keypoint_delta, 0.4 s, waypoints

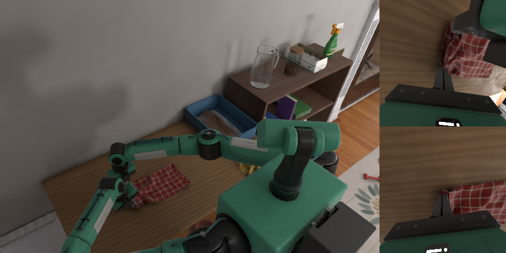R -249 1125 861, 2 100 0, 78 -1 63, 2. L -197 1125 769, 27 92 29, 72 -39 57, 2. Base. Camera 1158, 3 66 75, 100 -4 0

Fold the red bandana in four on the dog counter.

R499504499492499495499500500 L493504494502500501509497506 B500500500
